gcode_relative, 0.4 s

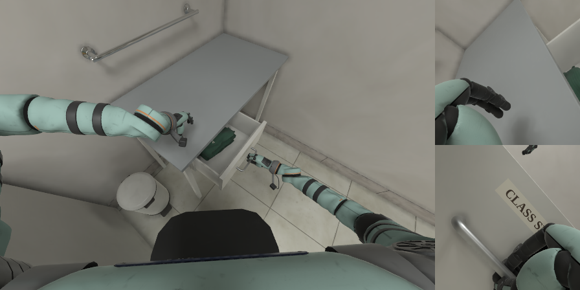R 435 -184 58, 40 50 -77, 48 59 64, 0, tips 9 36 103, 16 39 102, 4 42 103. L 462 91 294, 8 -3 -100, -93 36 -9, 70, tips 13 2 104, 18 -81 106, 4 -81 105. Base. Head -3 52. Camera 138 -7 732, 51 -3 -86, -5 -100 1

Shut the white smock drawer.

T1 G91 G1 X22.7 Y27.6 Z0.0
T2 G91 G1 X0.0 Y0.0 Z0.0 A0.0 B0.0 C0.0 S70.2
